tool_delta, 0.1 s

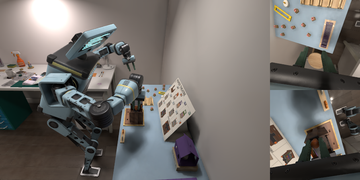R 6 613 763, 0 100 0, -98 0 20, 22. L -29 559 1267, 31 95 -1, -95 31 7, 38. Base. Camera 778, 0 53 85, 100 0 0

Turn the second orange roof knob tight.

R499501500500500500515 L500500500 B500500500
